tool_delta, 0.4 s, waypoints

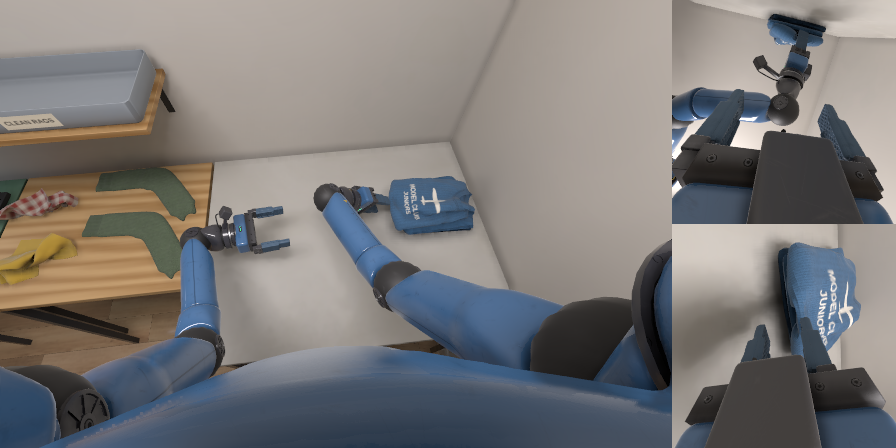R 137 795 513, 71 63 31, 64 -76 7, 40. L -149 724 396, 96 10 26, -26 0 97, 94. Base. Camera 1641, 0 87 49, 100 0 0

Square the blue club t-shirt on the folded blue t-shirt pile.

R491500494501510500503 L500508507503503513495 B500500500
